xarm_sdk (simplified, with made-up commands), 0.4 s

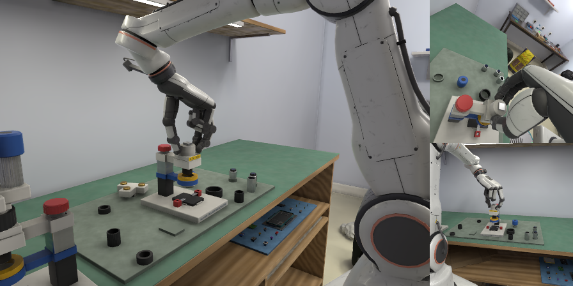R 568 71 184, 2 1 -100, 2 -100 0, 36, tips 21 38 176, 34 95 178, 8 95 178, -14 61 80, -31 59 72. Base. Camera -117 462 359, 80 -56 -21, -57 -82 1
arm.set_servo_cartesian([567.8, 71.1, 183.8, -179.7, -1.3, 1.2])
arm.set_gripper_position(225)
arm.move_thumb(21.1, 37.5, 176.3)
arm.move_index(34.4, 95.1, 177.9)
arm.move_middle(8.5, 94.7, 178.2)
arm.move_ring(-14.0, 61.1, 79.6)
arm.move_little(-31.2, 59.4, 72.3)
base.move(0.0, 0.0, 0.0)

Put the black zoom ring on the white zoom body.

arm.set_servo_cartesian([567.8, 71.1, 183.6, -179.7, -1.3, 1.1])
arm.set_gripper_position(278)
arm.move_thumb(21.1, 32.6, 176.3)
arm.move_index(33.4, 98.8, 177.9)
arm.move_middle(8.5, 99.4, 178.2)
arm.move_ring(-13.9, 57.0, 86.5)
arm.move_little(-30.4, 57.0, 79.0)
